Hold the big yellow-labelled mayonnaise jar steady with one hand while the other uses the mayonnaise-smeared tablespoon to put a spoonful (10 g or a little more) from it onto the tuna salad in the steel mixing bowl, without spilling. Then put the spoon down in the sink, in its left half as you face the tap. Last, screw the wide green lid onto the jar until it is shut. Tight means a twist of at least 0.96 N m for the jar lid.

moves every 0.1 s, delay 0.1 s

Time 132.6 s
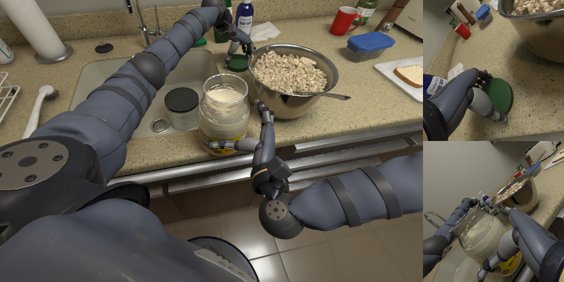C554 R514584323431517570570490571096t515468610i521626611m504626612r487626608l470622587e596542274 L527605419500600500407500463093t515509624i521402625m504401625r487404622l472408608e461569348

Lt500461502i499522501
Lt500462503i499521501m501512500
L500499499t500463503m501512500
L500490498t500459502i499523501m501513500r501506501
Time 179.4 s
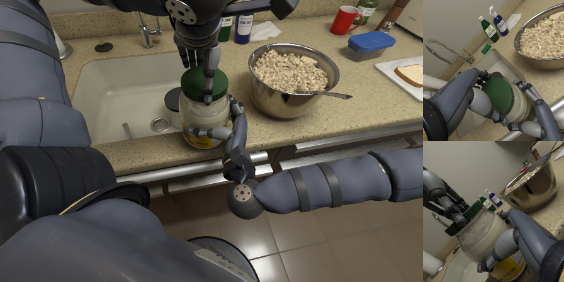C554 R500584331429510570569489571096t516479619i522611622m504609623r488605622l472604603e590558278 L498562334499600501507501400093t514510624i521402625m504401625r488406621l474412609e426519338

Rt499525505i499478506m500490503 L501500499500500500500t506455502m500516500r500506501
Rt499526505i499477506m500490503l500496502
Rt499527504i499475506m500488502r500497500
Rt499529504i499474506
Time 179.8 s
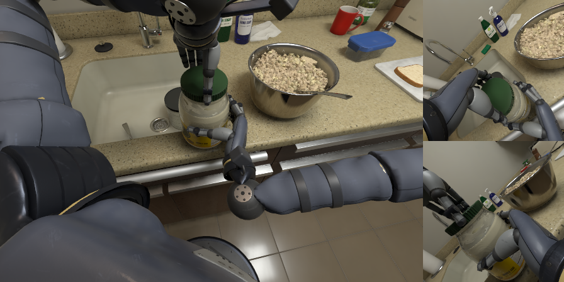C554 R500584331429511570569489572096t517481620i522611622m504608624r488606622l472600605e590558278 L498562334499600501507501400093t514510624i521402625m504401625r488406622l474412609e426519338

Rt499530505m500488502l500499501 Lt505457503i499525501m500515500r500505500
Rt499531504i499474506m500487502r500496501 Lt502480504i499512502m500507501r500502500l500498500
Rt499532504i499473506 Lt500501500i500499500m500500501r500499500l500499500
Rt499534505i499472506m500486502r500496501 Lt500501499i500498500m500498500r500498500l500499500
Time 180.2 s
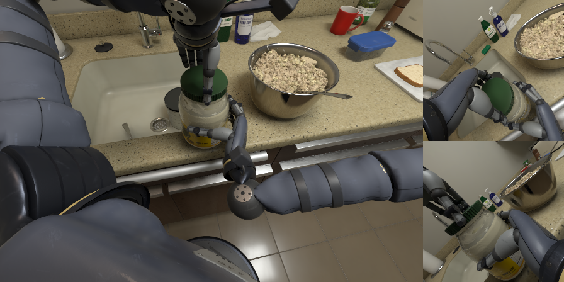C554 R500584331429511570569489572096t517481620i522610622m504608624r488605622l472599605e590558278 L498562334499600501507501400094t514510624i521402625m504401625r487406621l473412609e426519338

Rt499535505 Lt501503498i500498500m500498500r500498500l500498499
Rt499537504i499471506 Lt501503498i500497500m500497500r500497500l500497499
Lt501508496i500491497m500488496r500486499l499488495
Rt499539504i499470505m500485501r500496501 Lt501513493i501483491m500483492r501479493l498476487
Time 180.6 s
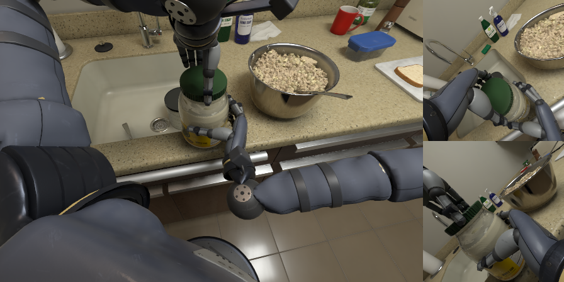C554 R500584331429511570569488571096t517481621i522609623m504607625r488604622l472597606e590558278 L498562334499600501507501400096t514513622i521397625m504397625r487402621l474411609e426519337

Lt499509496m500487494r501483494l499480488
Rt499536504i499471505l501500500 Lt500503498i500493495m500495497
Rt499534504i499473505m500485501r500496501 Lt501499500i500499500r500498499l500495496
Rt499529505i499478505m500490501r500499500l500503498 Li500502502
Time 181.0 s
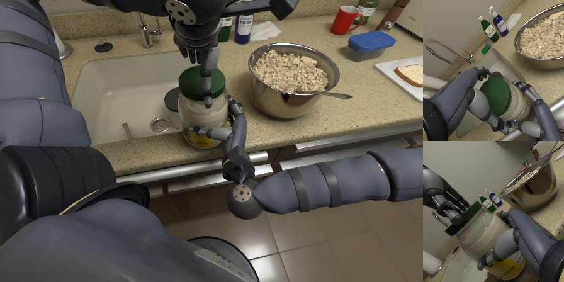C554 R500585331429511570569488571096t517483621i522609622m504608624r487605622l472597606e589558278 L498562333499600501507501400096t514524617i521382616m504382618r488382616l472389597e426519338

Rt503508502i499495500m500503496r500510494l498514492 Lm500501501r500501500
Rt499489492i500514490m500514490r500521487l498522484 Lt499500500
Rt499485490i500515489m500518488r500518489 Lt499500500
Rt497483486i500516488m500516489r500510493
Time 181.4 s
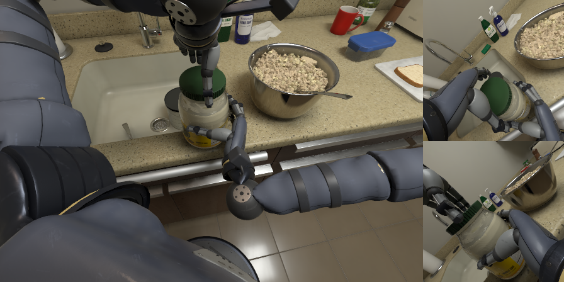C554 R500585331429511570569488571096t517482621i521613620m504612620r487614617l472608600e589558278 L498562334499600501507501400096t516522617i521384618m504383619r488383616l472386595e426519338

Rt498492493i500508494m500508495r500505495l500505495
Ri500502498m500502498r500503497l499504495
hold
hold
